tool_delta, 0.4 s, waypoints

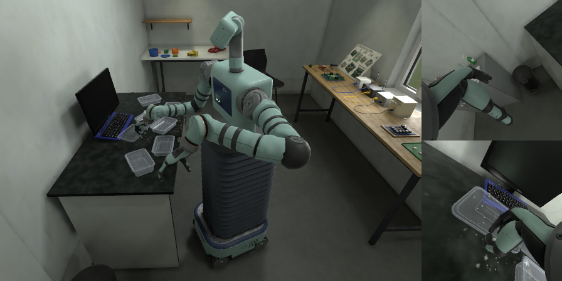R -438 833 1245, -9 99 -13, -89 -3 45, 0, tips 15 29 90, 16 45 92, 5 37 56. L -123 578 623, 0 100 1, 91 0 41, 81, tips 13 10 103, 18 -89 104, 3 -90 105. Base. Camera 881, 0 57 82, 100 0 0

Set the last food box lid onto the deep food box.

R472512427500500503500t501503499i501497498m500500500 L500500500t500500500i500500500m500500500
